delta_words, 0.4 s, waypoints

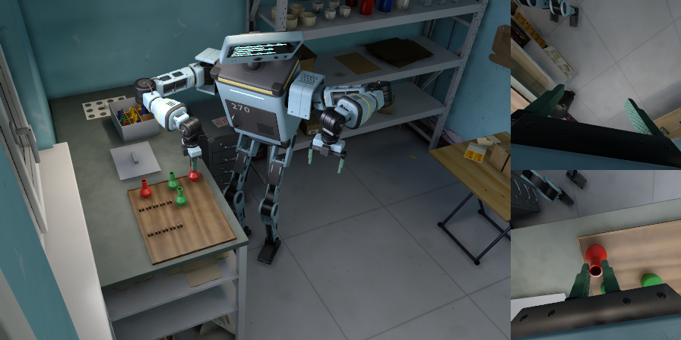R -235 1285 1572, -1 100 1, 47 1 -88, 22. L 309 1114 1389, 0 100 0, 90 0 -43, 110. Base. Camera 1376, 2 64 77, 100 -3 0

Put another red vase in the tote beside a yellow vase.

R left 11 up 62 away 14 tipaway 0 close 22 L up 1 tipaway 0 B500500500
